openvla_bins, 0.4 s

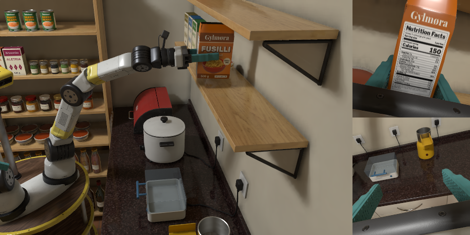R -544 186 880, 87 34 36, 18 46 -87, 110. L 137 -230 1041, 100 -7 -1, 3 47 -88, 56. Camera 1917, 2 -88 -47

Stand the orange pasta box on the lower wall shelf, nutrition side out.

128 128 128 128 128 128 255 152 129 134 128 128 128 120
